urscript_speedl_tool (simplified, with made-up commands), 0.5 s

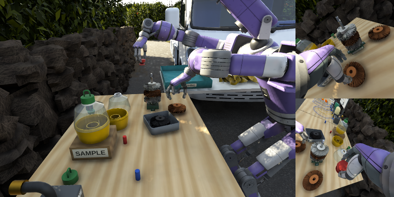R -49 208 1144, 0 100 0, -56 0 -83, 37, tips 16 19 124, 25 71 126, 7 71 125, -10 43 56. L 143 376 920, 0 100 1, 100 0 1, 60, tips 15 -9 124, 24 -85 125, 6 -84 125, -10 -40 66. Base. Camera 466, -2 38 92, 100 5 0

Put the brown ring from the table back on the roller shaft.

right: speedl(in_tool([0.000, 0.000, 0.000, 0.00, 0.00, 0.00]), a=5)
right: rq_move(197)
right: set_thumb([0.000, 0.000, 0.000])
right: set_index([0.000, 0.000, 0.000])
right: set_middle([0.000, 0.000, 0.000])
right: set_ring([0.000, 0.000, 0.000])
left: speedl(in_tool([-0.001, 0.000, 0.019, 0.00, 0.00, 0.00]), a=5)
left: rq_move(95)
left: set_thumb([0.000, 0.000, 0.000])
left: set_index([0.000, 0.000, 0.000])
left: set_middle([0.000, 0.000, 0.000])
left: set_ring([0.000, 0.000, 0.000])
set_base([0.000, 0.000, 0.000])
